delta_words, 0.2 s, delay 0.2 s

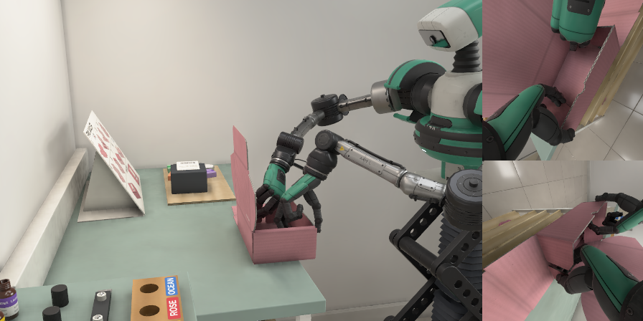R 36 475 1253, -70 72 2, 22 24 -94, 0, tips 16 43 123, 24 57 125, 6 55 124, -10 43 56, -22 42 51. L 144 458 1079, 17 95 -28, 96 -22 -19, 56, tips 15 -12 124, 24 -82 125, 6 -83 125, -10 -40 66, -21 -39 59. Base. Camera 1377, 0 25 97, 100 1 0

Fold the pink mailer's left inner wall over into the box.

R left 1 down 2 away 1 tipaway 0t501519492i498489496m500496499r500500501l500500500 L left 1 down 2 near 2 tipnear 1 ccw 2 tipright 3 open 2t500500500i500500500m500497500r500500500l500500500 B500500500
